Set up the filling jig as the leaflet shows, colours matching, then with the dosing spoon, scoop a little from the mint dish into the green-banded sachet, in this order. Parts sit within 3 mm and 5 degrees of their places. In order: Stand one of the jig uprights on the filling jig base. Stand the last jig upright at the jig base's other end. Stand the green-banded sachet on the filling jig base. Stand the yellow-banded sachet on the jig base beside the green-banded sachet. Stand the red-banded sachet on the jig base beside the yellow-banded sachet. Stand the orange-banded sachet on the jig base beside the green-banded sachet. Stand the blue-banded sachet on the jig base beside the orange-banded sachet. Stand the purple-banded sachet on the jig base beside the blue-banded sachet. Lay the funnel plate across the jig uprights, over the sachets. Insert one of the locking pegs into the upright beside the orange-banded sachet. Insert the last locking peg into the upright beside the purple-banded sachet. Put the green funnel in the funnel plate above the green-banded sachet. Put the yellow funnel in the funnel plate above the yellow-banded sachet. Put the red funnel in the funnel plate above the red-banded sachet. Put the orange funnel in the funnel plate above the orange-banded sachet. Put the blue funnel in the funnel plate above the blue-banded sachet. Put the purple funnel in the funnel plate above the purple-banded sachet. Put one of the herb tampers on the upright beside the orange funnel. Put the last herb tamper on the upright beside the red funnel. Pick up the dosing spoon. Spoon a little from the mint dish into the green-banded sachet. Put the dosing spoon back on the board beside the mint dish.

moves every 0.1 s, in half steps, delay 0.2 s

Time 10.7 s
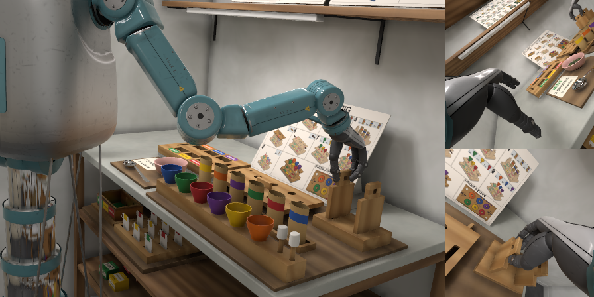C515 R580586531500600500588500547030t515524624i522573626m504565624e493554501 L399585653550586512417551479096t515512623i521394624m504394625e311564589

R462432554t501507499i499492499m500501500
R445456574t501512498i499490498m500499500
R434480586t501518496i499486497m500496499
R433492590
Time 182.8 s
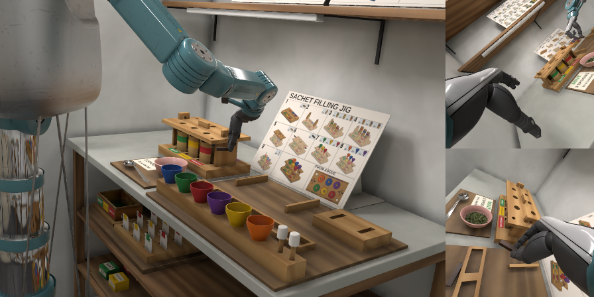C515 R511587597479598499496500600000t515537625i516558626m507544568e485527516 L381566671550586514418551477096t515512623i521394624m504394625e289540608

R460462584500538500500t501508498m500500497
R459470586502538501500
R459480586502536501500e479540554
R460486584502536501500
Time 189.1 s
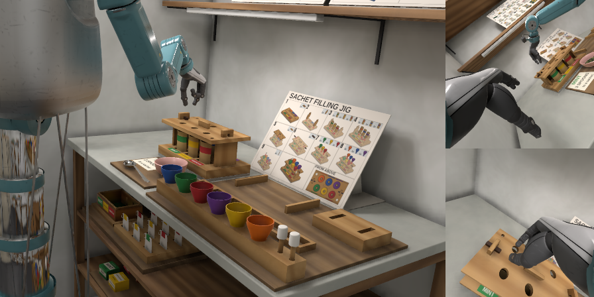C515 R476573666488598519581499559010t515529624i515564626m507543574e456545571 L381566671549586514418551477096t515512623i521394624m504394625e289540608

R506498470500490497500t500494500i500507500e486514475
R515492434499474494500t500488500i500512500e548514426
R518498412499464492500t500484500i500516500e568510401
R517508411497462493500
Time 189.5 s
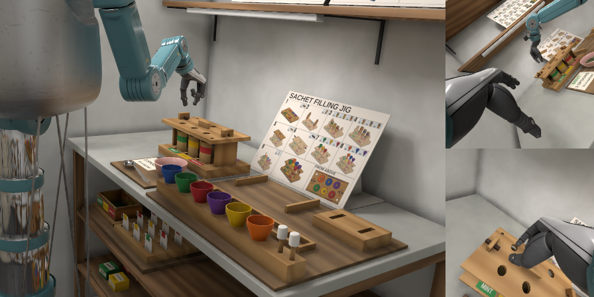C515 R478572659489598517576497565018t515524624i515570626m507543574e453548565 L381567672550586514418551476096t515512623i521394624m504394625e289540608

R513516413497462493500t500493500
R511520415499462494500
R513522416499462494500
R514520414497462493500
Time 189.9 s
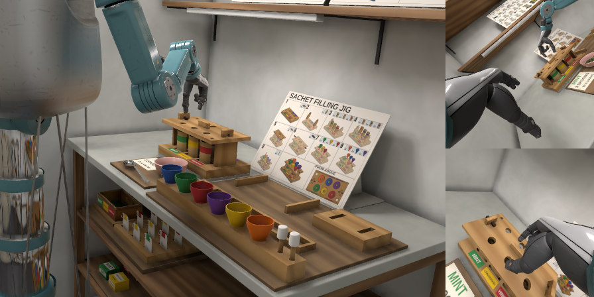C515 R481575640490599513554494584035t515512624i515582626m507543574e464548543 L381566671550586514418552477096t515512623i521394624m504394625e289540608

R514520414497462493500
R513522416497462493500
R513522416497462493500
R514520414497462493500
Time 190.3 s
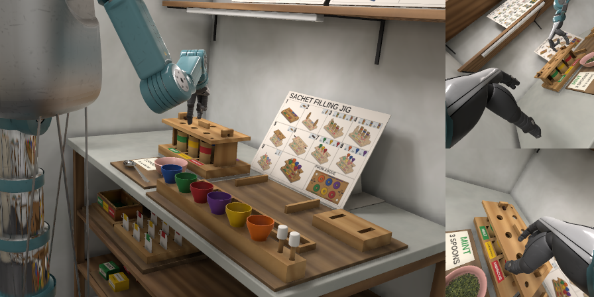C515 R484580622492599509528493596036t515511624i515582626m507543574e473540522 L381566671550586514418552477096t515512623i521394624m504394625e289540608

R514520414499462494500
R511522415499464494500e528432436
R511524415497464493500e520438448
R513526416497462493500e521436456
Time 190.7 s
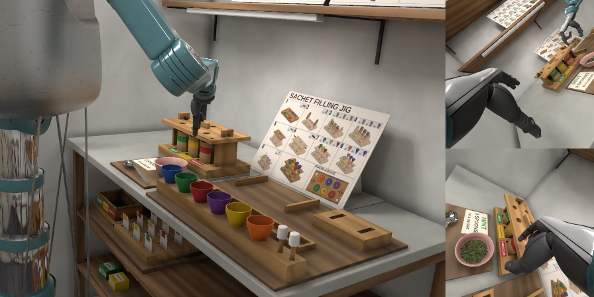C515 R487584603495600507500493600036t515511624i515582626m507543574e481525506 L381566671550586514418552477096t515512623i521394624m504394625e289540608

R514532414497462493500e520438465
R514542414497462493500e509458474
R512558420497464493500
R511574429497468493500
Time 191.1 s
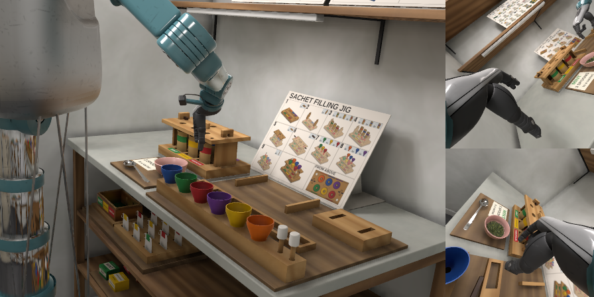C515 R490591585499600505473495596036t515511624i515582626m507543574e484513498 L381566671550586514418551477096t515512623i521394624m504394625e289540608

R507578446498476496500
R503572468500484497500
R500554486
R501532496
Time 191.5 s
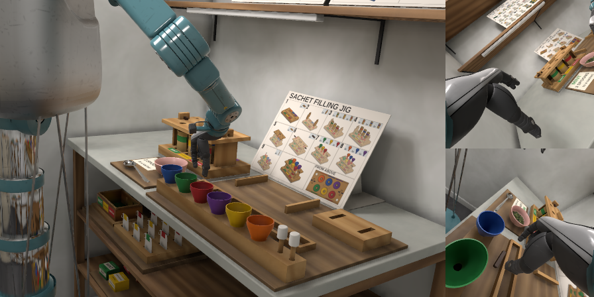C515 R492606573501600504456497590036t515511624i515582626m507543574e479519498 L381566671549586514418551476096t515512623i521394624m504394625e289540608

R501516498
R500508500
R500504500
hold
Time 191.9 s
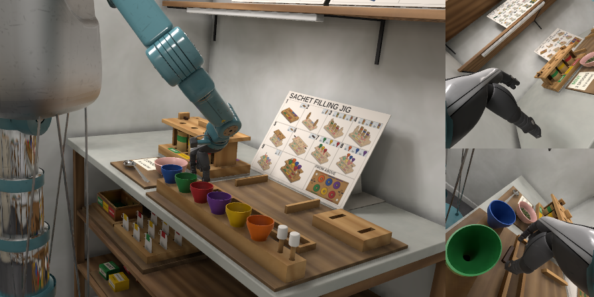C515 R492611572502600504455497589036t515511624i515582626m507543574e478522500 L381566671549586514418551477096t515512623i521394624m504394625e289540608

hold
R499512502
R499526502
R499528502
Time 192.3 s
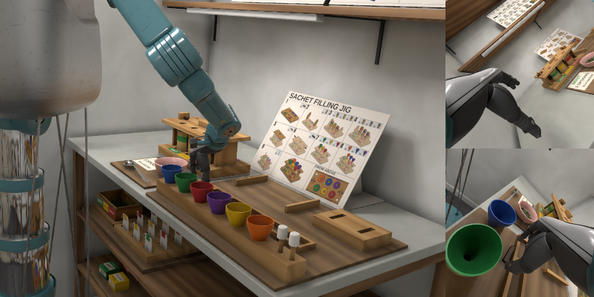C515 R492612573502600504455497589036t515511624i515582626m507543574e478523500 L381566671549586514418551477096t515512623i521394624m504394625e289540608

R500522500498500499500
R502516501
R502514501
R502510501
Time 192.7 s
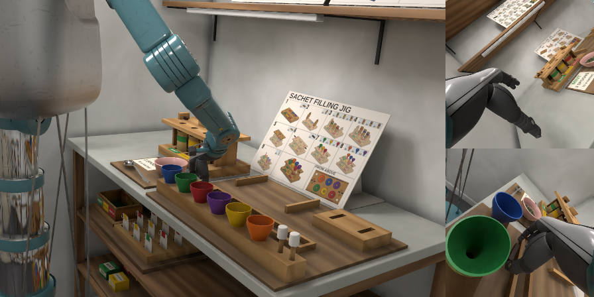C515 R492617573502600503455498589036t515511624i515582626m507543574e476526503 L381566671549586514418551476096t515512623i521394624m504394625e289540608

hold
hold
Ri499501499
hold
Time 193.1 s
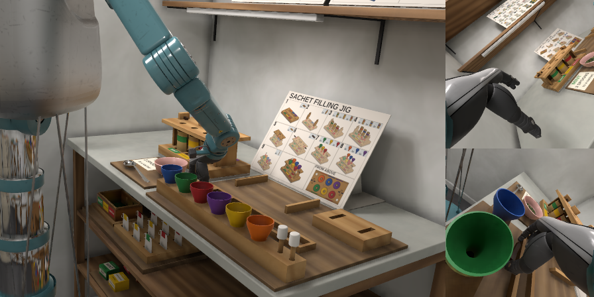C515 R492618573502600503455499589036t516511624i516582626m507543574e476527503 L381566671549586514418551477096t515512623i521394624m504394625e289540608

Rt499504500i499498500
Rt500508500i500495500
Rt500510500
Rt500505500i500495500
Rt500505500i500495500
hold
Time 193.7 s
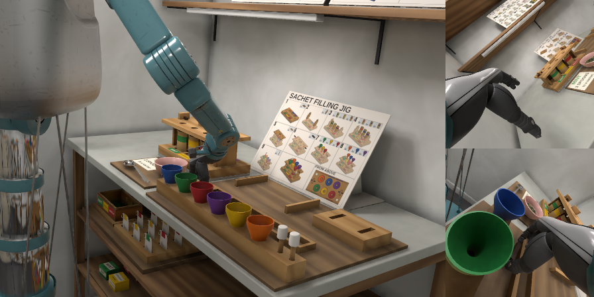C515 R492618573503600502455499589031t516514625i515578625m507543574e476527503 L381566671550586514418551477096t515512623i521394624m504394625e289540608

Ri500496500
Rt500504500i500498500
Rt500508499i501495499m500500498
Rt500511499i501492499m500500497
Rm500500497
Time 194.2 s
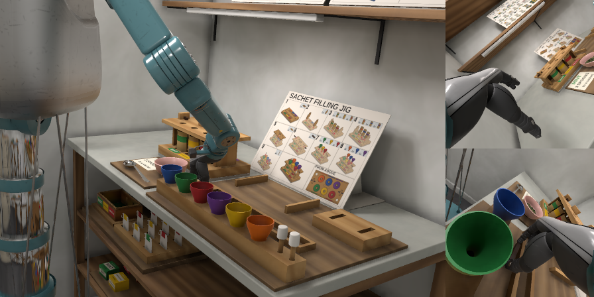C515 R492618573503600502455499589030t516513625i515574625m507543573e476527503 L381566671550586514418551477096t515512623i521394624m504394625e289540608

Rt500512499m500500497
Ri500492499m500500497
Rm500500497
Rm500500497
hold
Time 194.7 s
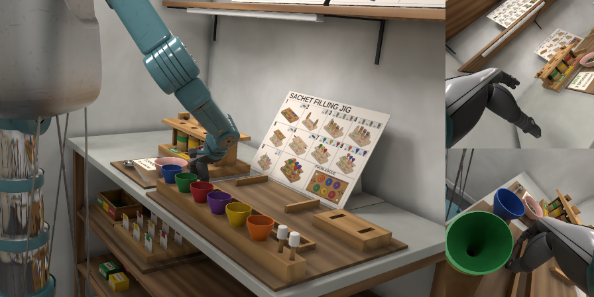C515 R492618573503600502455499589029t516514625i515572625m507543569e476527503 L381566671550586514418551477096t515512623i521394624m504394625e289540608

R499498502t500513498m500500497
R497494500
R497492498
R497492498i501490498m500501498
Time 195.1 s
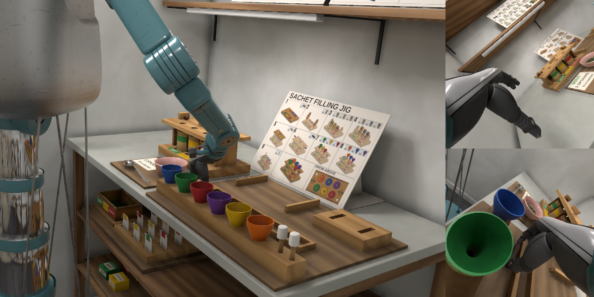C515 R492618573502600503455499589028t515516624i515574626m507543565e476526503 L381566671549586514418551476096t515512623i521394624m504394625e289540608

R498494499
R500496500
hold
hold
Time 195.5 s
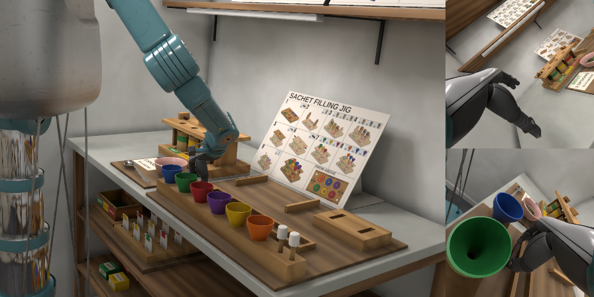C515 R491617572502600503455498589028t515516624i514574626m507544563e476526502 L381566671549586514418551477096t515512623i521394624m504394625e289540608

R503482500500502500500
R509466501500506500500
R529466508502516501500
R548478512502526501500
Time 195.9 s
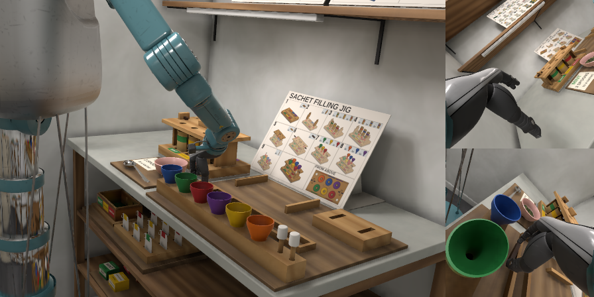C515 R492613573503600503457498590028t515516624i514574625m507544563e477523500 L381566671549586514418551477096t515512623i521394624m504394625e289540608

R563494515502534501500
R566506518500536500500
R564512516500536500500e510512524
R566514515502536501500e509512526
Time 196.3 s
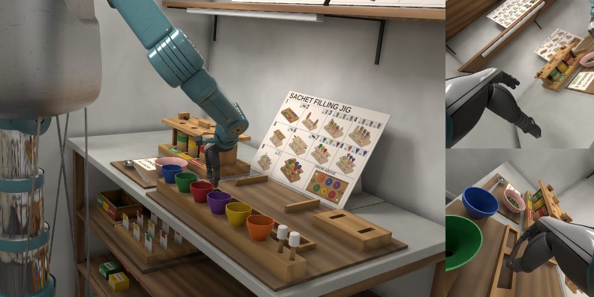C515 R504611576502600503478497598028t515516624i514574625m507544563e479524502 L381566671549586514418551476096t515512623i521394624m504394625e289540608

R566514515502536501500
R563516515500534500500
R551516514501528498500
R537516509501520498500
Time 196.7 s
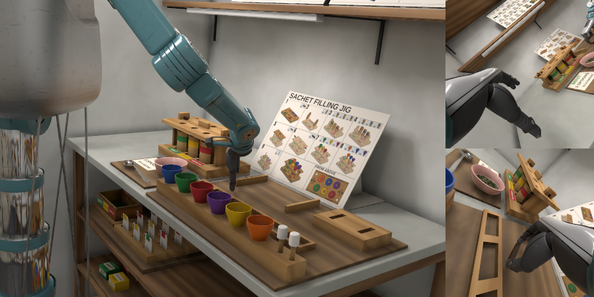C515 R518614579502600503504497600028t515516624i514574625m507544563e481527508 L381566671549586514418551477096t515512623i521394624m504394625e289540608

R521516505500512500500
R509514501498506499500
R503510500
R503506500
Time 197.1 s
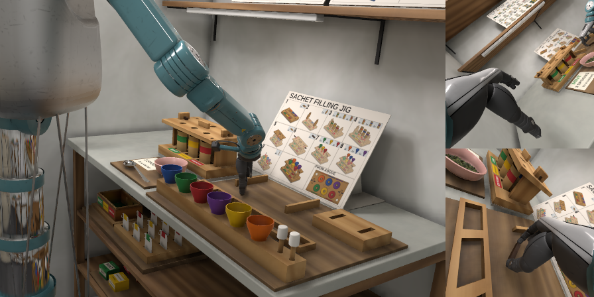C515 R523617580502600503515496599028t515516624i514574625m507544563e481529513 L381566671549586514418551476096t515512623i521394624m504394625e289540608

hold
Rt499510499i502489498m500501499
hold
hold
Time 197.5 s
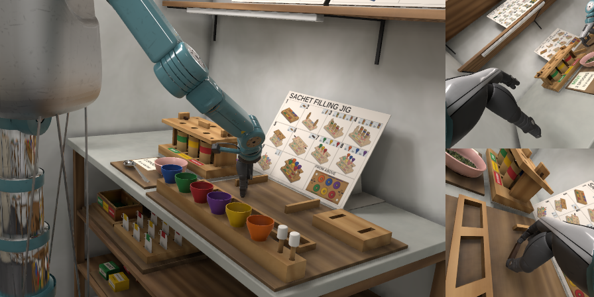C515 R524618580503600503515497599028t515516624i515574625m507545563e480530513 L381566671549586514418551477096t515512623i521394624m504394625e289540608

Rt500505499i500495499
Rt501500500i499500500m500499501
Rt501499500i499501500
Rt501499500i500502500
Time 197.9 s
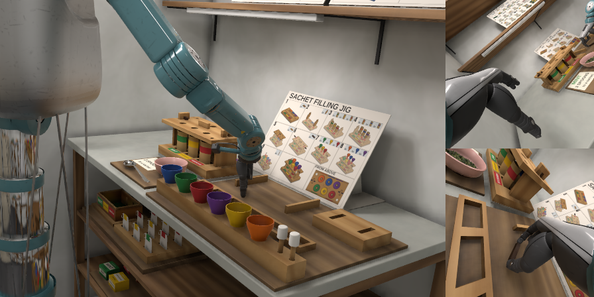C515 R524618580503600503515497599030t514515624i515574625m507545562e480530513 L381566671549586514418551477096t515512623i521394624m504394625e289540608

Rt500498500i500502500
Rt500498500i500503500
Rt500495500i500507500m500499504
Rt501498500i501506500m500500506
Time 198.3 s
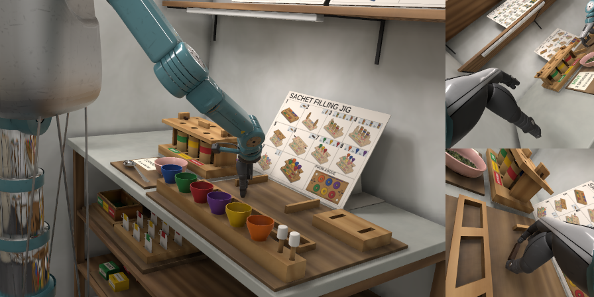C515 R524618580503600503515497599033t515513624i514577626m507544563e480530513 L381566671549586514418551477096t515512623i521394624m504394625e289540608

Rm500500506
Rt500501500m499500506
Rm499500505
Ri500499500
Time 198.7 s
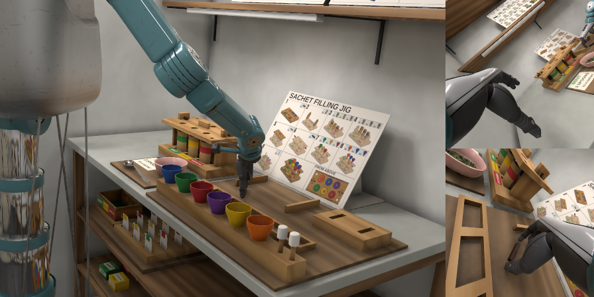C515 R524618580503600503515497599037t515511624i515583626m507544570e480530513 L381566671549586514418551477096t515512623i521394624m504394625e289540608

Rm500500502
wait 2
R500480500
R501460498500502500500t500503500i500498500
R501450496502514501500t500508500i500492500
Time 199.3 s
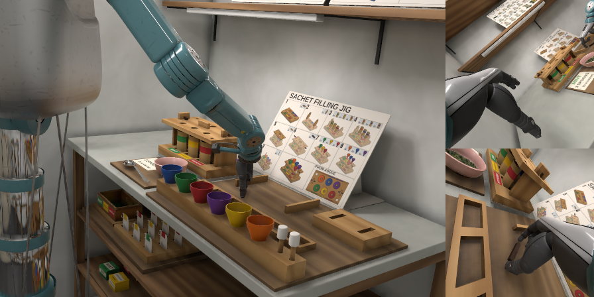C515 R524618580503600503515497599036t515511624i515582626m506544574e481529512 L381566671549586514418551476096t515512623i521394624m504394625e289540608

R498452496502524504500t500512500i500488500
R498466499505532503500t500511500i500488500
R498486499507536505500t500510500i500494500
R498498496505538506500t500502500i500494500
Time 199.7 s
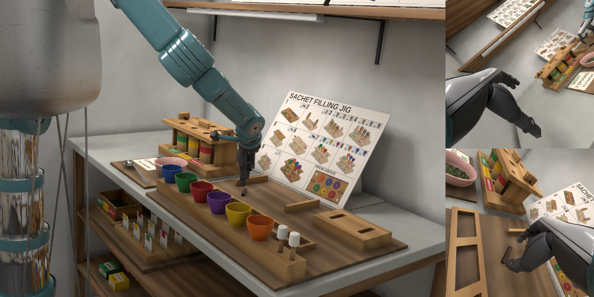C515 R524608580502600504527496596023t515520624i515573626m506544574e484520505 L381566671550586514418551477096t515512623i521394624m504394625e289540608

R500500497505538506500t500503500
R501502496505538503500t500502499i500495499
R501502496505538503500t501514497i501487496m500500498
R501502496505538503500t500501500i500498500m500500501
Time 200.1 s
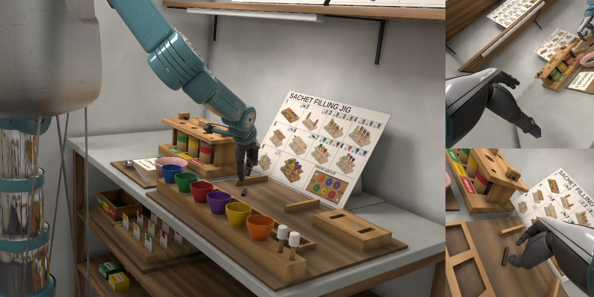C515 R523607579500600508552493585014t515526624i516566626m506544574e473529503 L381566671549586514418551476096t515512623i521394624m504394625e289540608

R501502496503538502500t501507498i501493498m500500499
R501502496502538504500t500495502i499507502m500500501
R499502494504538505500
R499502494505536503500m500500501
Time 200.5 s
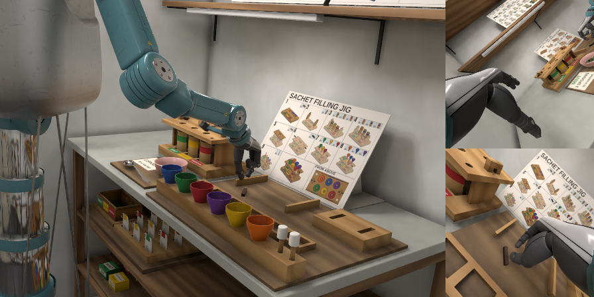C515 R524607578500599511574493567003t516533623i516559624m506543573e459539506 L381566671549586514418551477096t515512623i521394624m504394625e289540608

R500502497505536503500
R500502497504538505500
R498502496502538504500e466520527
R498500496503536502500e482510514
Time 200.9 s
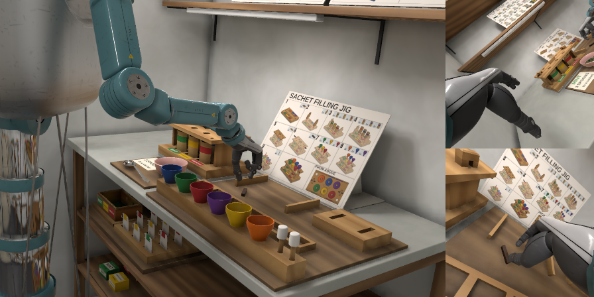C515 R523607578499599515590494544011t515528625i515565626m506544574e448546513 L381566671549586514418551477096t515512623i521394624m504394625e289540608

R501502496505536503500e490506510
R500502497505538503500e494506513
R500500497504538505500e496506512
R500500497504536505500e499504512
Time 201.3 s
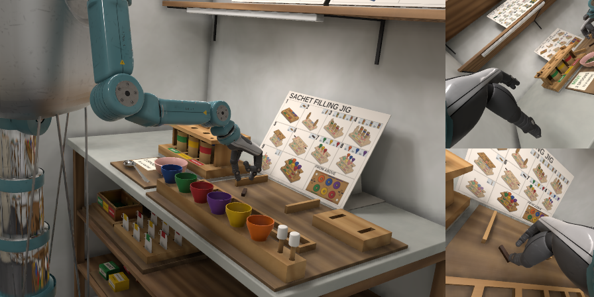C515 R523608577501598517598496517011t515528625i515565626m506544574e445548516 L381566671549586514418551477096t515512623i521394624m504394625e289540608

R498502496503536502500e503502510
R500506497503530502500e505502506
R500508497503524502500e509502504
R501512498500516503500e512500501
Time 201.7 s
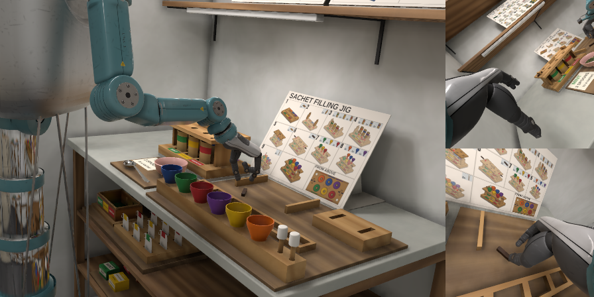C515 R523608576503598520600498490011t515528625i515565626m506544574e446549518 L381566671549586514418551477096t515512623i521394624m504394625e289540608

R500512500e510498500
R500510500500502500500e506498499
hold
R500504500
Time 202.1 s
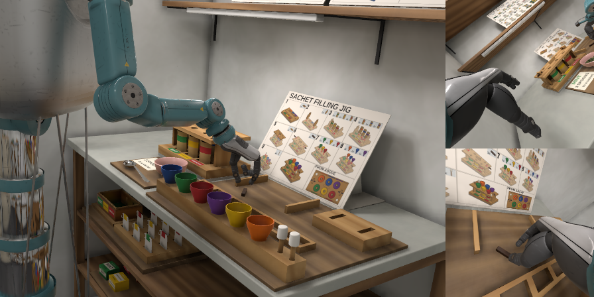C515 R523610576504598520598500481011t515528625i515565626m506544574e447549518 L381566671549586514418551477096t515512623i521394624m504394625e289540608

R500502500
hold
hold
R498514499
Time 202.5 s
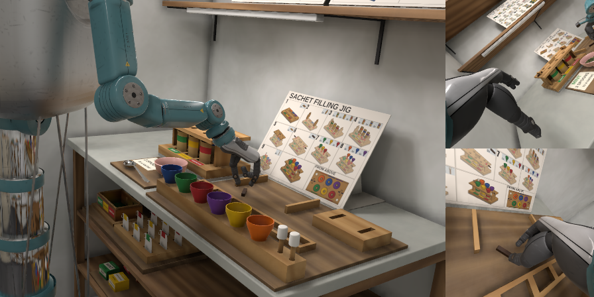C515 R523611576504598520598500481011t515528625i515565626m506544574e448549518 L381566671549586514418551476096t515512623i521394624m504394625e289540608

R498528499
R498536499
R498532499500498500500
R498520499
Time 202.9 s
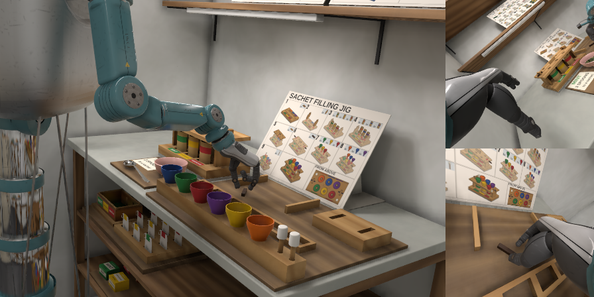C515 R523616575504598520598500481011t515528625i515565626m506544574e447549520 L381566671549586514418551476096t515512623i521394624m504394625e289540608

hold
hold
Rt500505500i500497500
Rt500507500i501494500
hold
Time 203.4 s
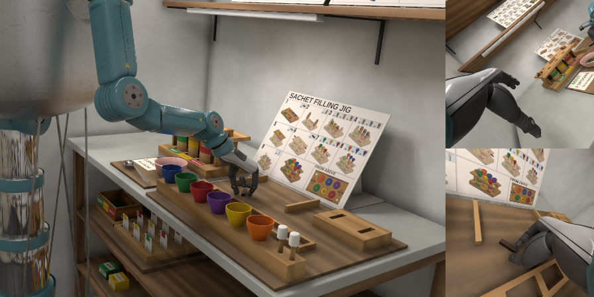C515 R523618575504598520598500482011t515529625i515565626m506544574e447549520 L381566671549586514418551477096t515512623i521394624m504394625e289540608

Rt500507500i501494500
Rt499506499i500494500
Rt499506499i500494500
Rt500504498i500496498
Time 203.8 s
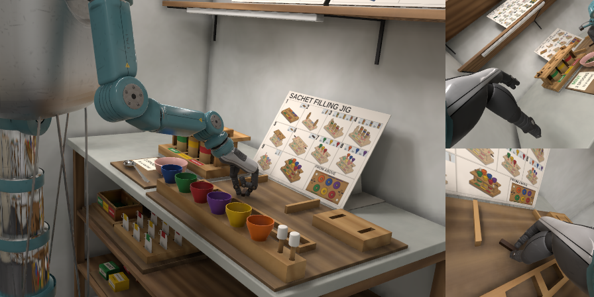C515 R523618575504598520598500482000t515536625i516558626m506544574e447549520 L381566671549586514418551477096t515512623i521394624m504394625e289540608

Rt501508498i501493497m500500497
hold
Rt501509498i501492498m500500497
Rm500500497
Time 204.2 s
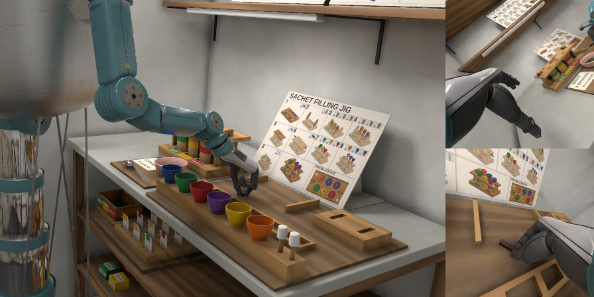C515 R523618575504598520598500482000t515537625i516557626m506544572e447549520 L381566671549586514418551477096t515512623i521394624m504394625e289540608

hold
Rt501507497m500500497
R502498501
R500480503m500500497
